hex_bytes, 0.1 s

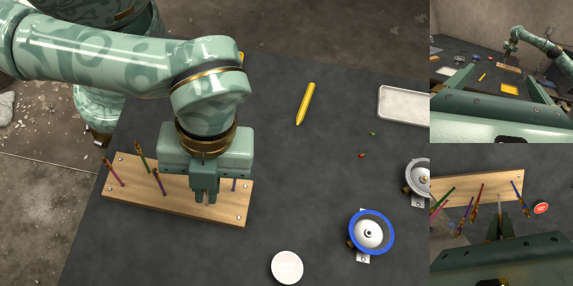R -11 517 149, -1 96 -28, 100 -1 -8, 7. L 151 387 623, -18 10 -98, -98 -6 18, 110. Camera 627, 0 92 40, 100 0 0

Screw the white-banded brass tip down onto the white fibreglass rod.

7FD7F87FB8677F896AF5F800800800800800800000
